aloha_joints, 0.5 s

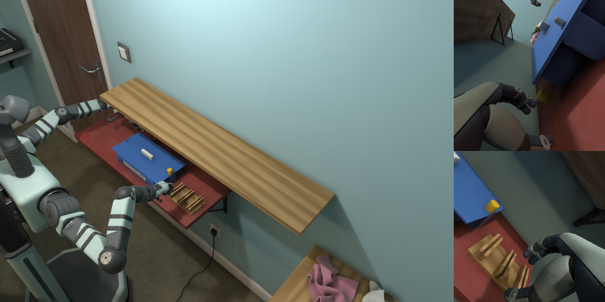R joints 154 93 52 138 68 19 -51, 438 -331 916, 29 1 -96, 96 5 29, 46, tips 12 10 105, 20 69 105, 5 68 105, -8 34 55. L joints 94 28 52 39 -16 -62 -92, 672 173 843, 25 -36 -90, -10 91 -39, 42, tips 13 -12 104, 20 -67 105, 5 -67 105, -8 -34 56. Torso joints 599. Base. Camera -100 -1203 2116, 53 50 -69, 70 -72 1
[1.636, 0.494, 0.904, 0.675, -0.285, -1.076, -1.607, 0.53, 0.013, -0.012, 0.104, 0.020, -0.067, 0.105, 0.005, -0.067, 0.105, -0.008, -0.034, 0.056, 2.682, 1.623, 0.903, 2.401, 1.195, 0.335, -0.898, 0.57, 0.012, 0.010, 0.105, 0.020, 0.069, 0.105, 0.005, 0.068, 0.105, -0.008, 0.034, 0.055, 0.599, 0.000, 0.000, 0.000]

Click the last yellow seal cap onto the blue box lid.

[1.634, 0.474, 0.905, 0.671, -0.280, -1.060, -1.600, 0.53, 0.013, -0.012, 0.104, 0.020, -0.067, 0.104, 0.005, -0.067, 0.105, -0.008, -0.034, 0.056, 2.681, 1.623, 0.903, 2.401, 1.194, 0.335, -0.899, 0.57, 0.012, 0.011, 0.105, 0.020, 0.070, 0.105, 0.005, 0.069, 0.105, -0.008, 0.034, 0.055, 0.599, 0.000, 0.000, 0.000]
